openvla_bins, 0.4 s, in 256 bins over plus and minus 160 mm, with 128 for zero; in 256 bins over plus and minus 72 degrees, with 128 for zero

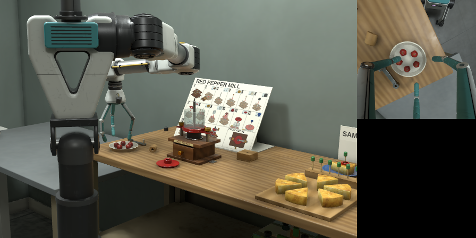R -262 75 2039, -1 98 21, -98 -5 21, 100, tips 0 -56 199, 49 28 200, -49 28 200. Base. Camera 566, 1 -98 -21

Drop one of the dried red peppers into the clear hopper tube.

128 129 129 128 128 128 146 128 128 128 128 128 128 128 128 128 128 128 128
